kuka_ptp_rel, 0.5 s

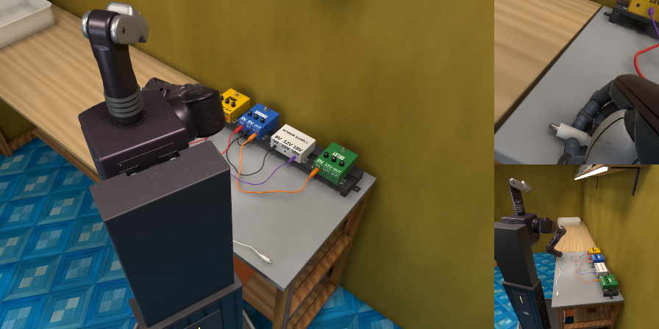R joints 67 2 -142 79 -139 75 15, 456 -69 -3, 40 14 -91, 32 -95 0, 2, tips 15 27 90, 16 47 91, 5 37 56, -8 34 51, -18 33 46. Torso joints 800. Base. Camera -618 124 1136, 59 -34 -73, -50 -87 0

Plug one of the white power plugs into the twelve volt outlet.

PTP_REL {A1 3.18, A2 2.31, A3 0.86, A4 6.32, A5 -0.06, A6 1.41, A7 2.02}
GRIP(0.5)
SET_thumb({thumb_x -0.7, thumb_y -1.5, thumb_z 1.0})
SET_index({index_x -0.7, index_y 1.4, index_z 1.5})
SET_middle({middle_x 0.0, middle_y 1.0, middle_z -2.2})
SET_ring({ring_x 0.1, ring_y 0.9, ring_z -2.1})
SET_little({little_x -0.3, little_y 1.2, little_z -2.0})
